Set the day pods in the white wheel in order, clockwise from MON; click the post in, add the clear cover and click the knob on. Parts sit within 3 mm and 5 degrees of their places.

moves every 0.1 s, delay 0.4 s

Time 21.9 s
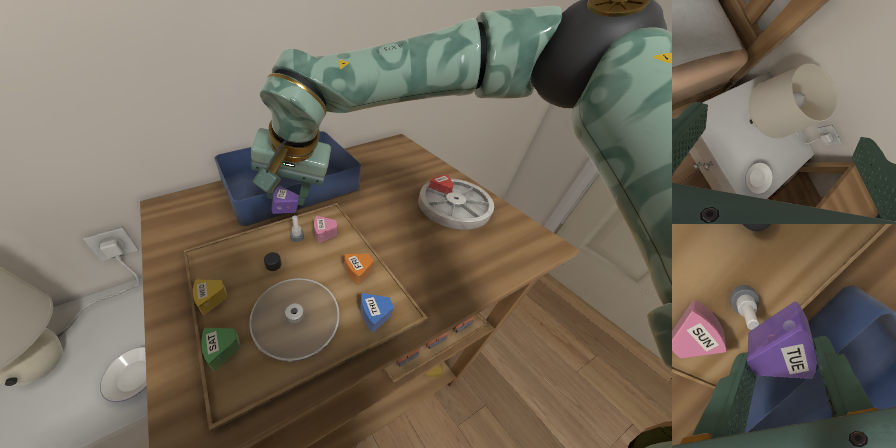C543 R480580357479593529404475511045e561515324 L365516242445566551529458586110e402504145 E475543

R561500523497538508500e535506488
R562501523496538506500e529504488
R562500522493537502500
R562501521489536496500
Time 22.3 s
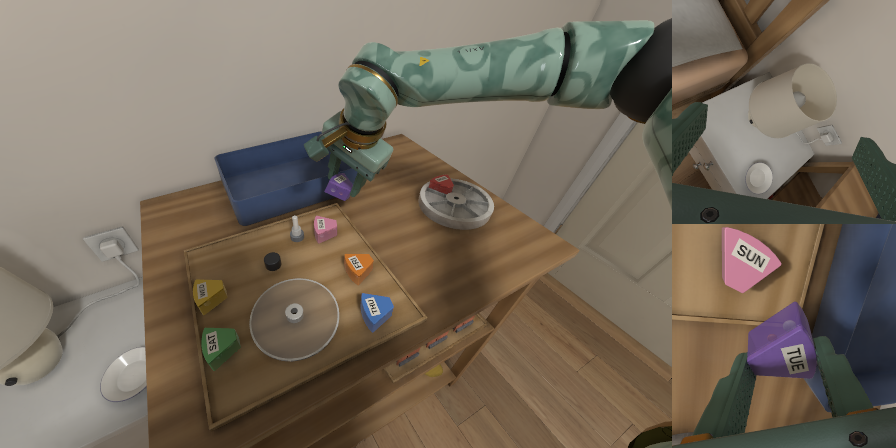C543 R506580367485593533428467562045e581518321 L365516242445566551529458586110e402504145 E475543

R561503518484534490500
R560503517482532485500
R558504515481529482500e461503517
R553506514484525483500e458513519
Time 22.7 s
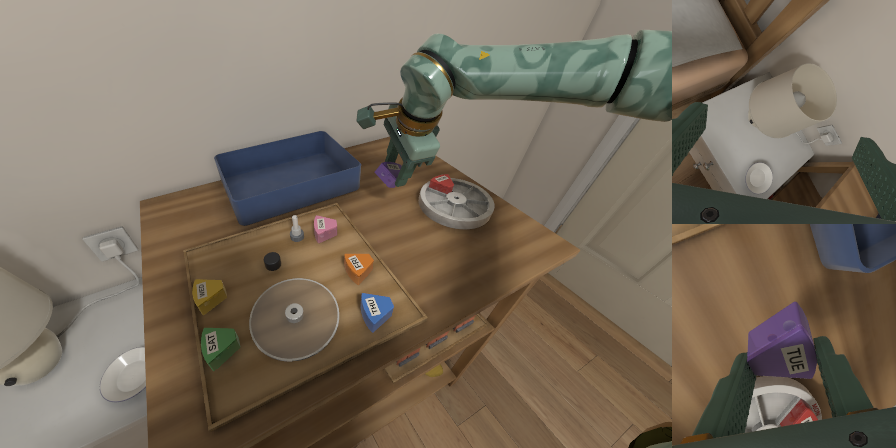C543 R533580377495595531476469592045e593521316 L365515242445566551529458586110e402504145 E475543

R543510512488519486500e460522517
R531511509493513490500e469523512
R518511505497508494500e480518507
R508509502500503496500e492510503
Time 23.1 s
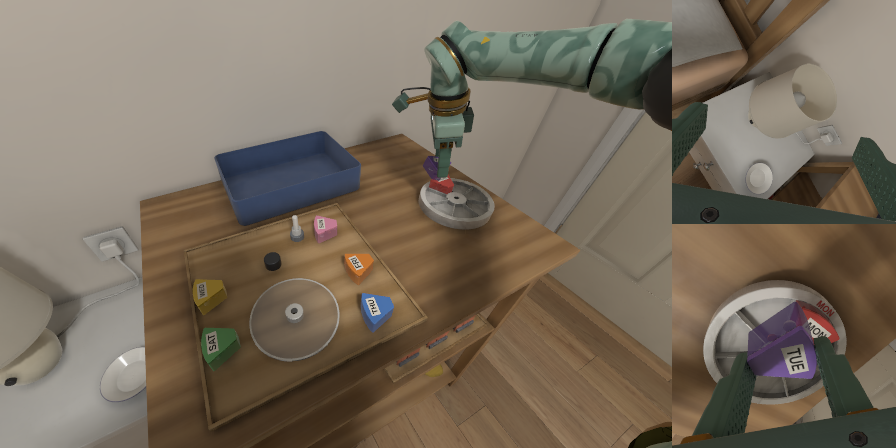C543 R560582384522598502520493598045e584520321 L365516242445566551529458586110e402504145 E475543

R502505501e497504502
R500501500500500500500e499502500
hold
hold
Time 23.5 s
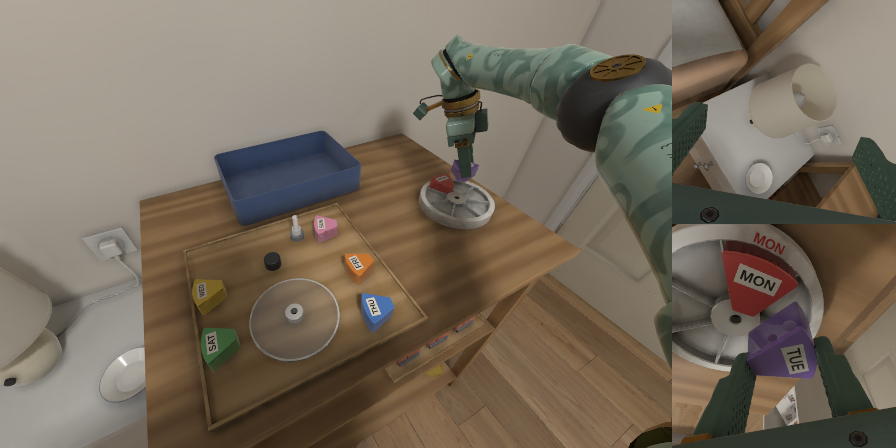C543 R574586388534593484541500591045e571529326 L366515242445566551529458586110e402504145 E475543

hold
hold
R500500500
R500502500
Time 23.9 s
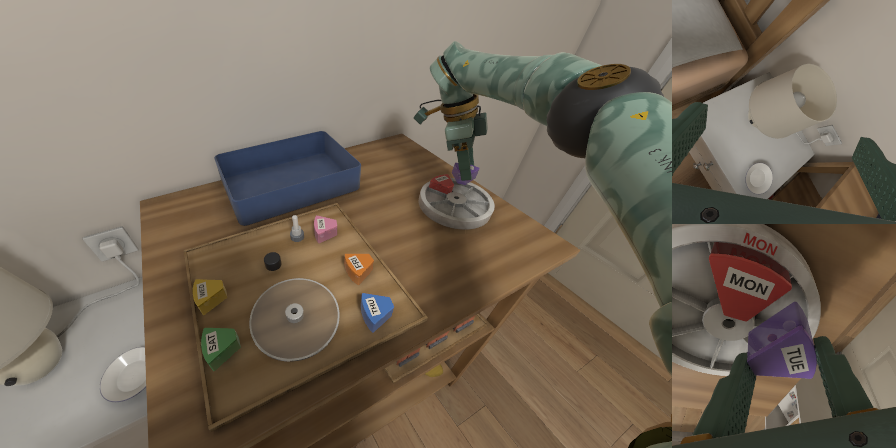C543 R574588388535592484542500591045e571530326 L365515242445566551529458586110e402504145 E475543

R500504501
R500505501500499499500
R500505501
R500505500
R500505500
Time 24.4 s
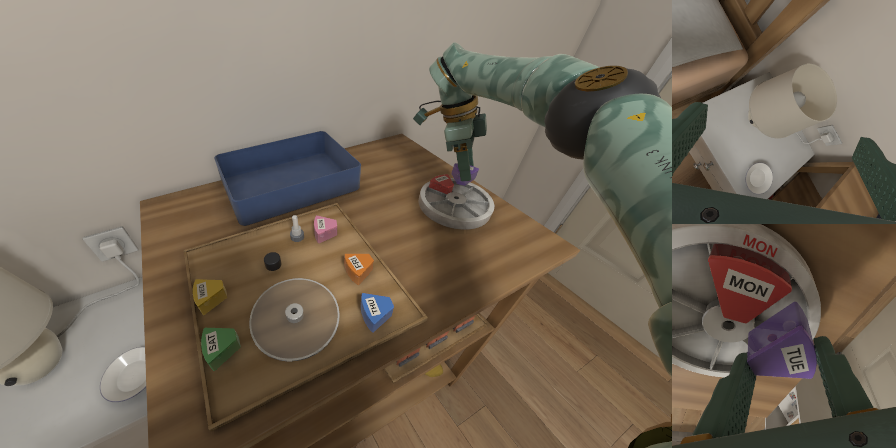C543 R574589388535592484542500591045e570530326 L365516242445566551529458586110e402504145 E475543

R500505500
R500505500
R500505499
R500505499
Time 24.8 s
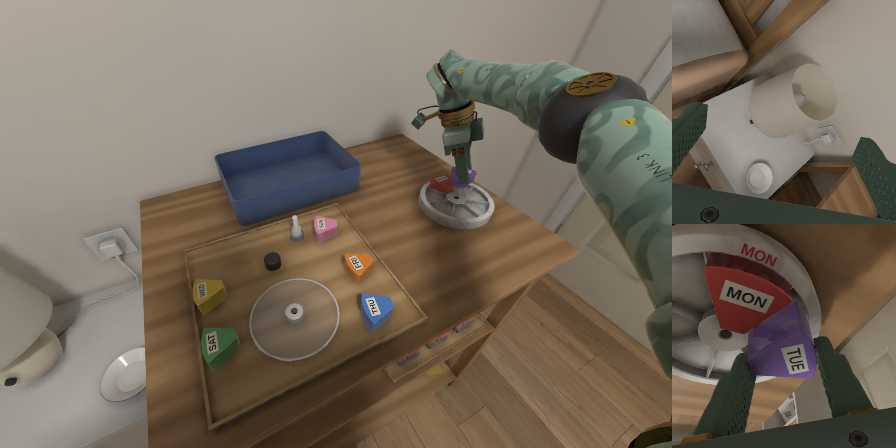C543 R574591389537592484541499591045e569532327 L365516242445566551529458586110e402504145 E475543

R501505500
R501505500
R500505500
R500504499
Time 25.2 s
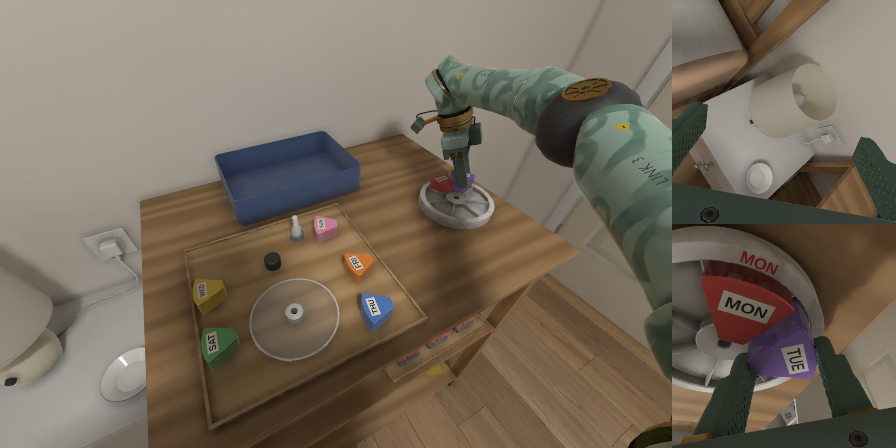C543 R574594389537592484541499591045e569533327 L365515242445566551529458586110e402504145 E475543

hold
hold
R500500500500500500511
hold
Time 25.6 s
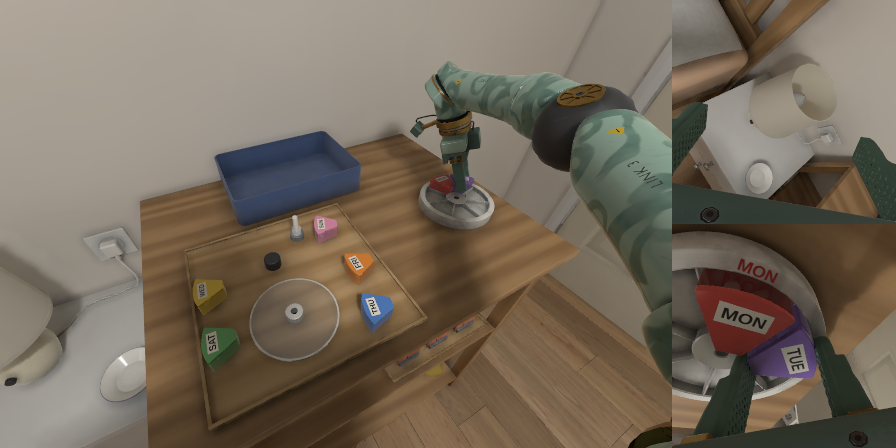C543 R574596389536592484541499591045e569535327 L365515242445566551529458586110e402504145 E475543

hold
hold
R500497499
R500489499
